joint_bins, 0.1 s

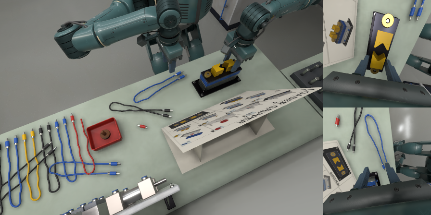R joints 107 58 -80 128 -68 103 -18, 325 -210 163, 1 0 -100, -100 -1 -1, 45. L joints 101 22 -86 104 102 -95 -7, 395 32 117, 0 0 -100, -100 0 0, 45. Torso joints 243. Base. Camera 693 -379 667, -39 13 -91, 40 92 -4

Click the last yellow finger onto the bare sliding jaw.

128 128 128 128 128 128 128 105 130 128 130 127 130 126 127 105 128 128 128 128
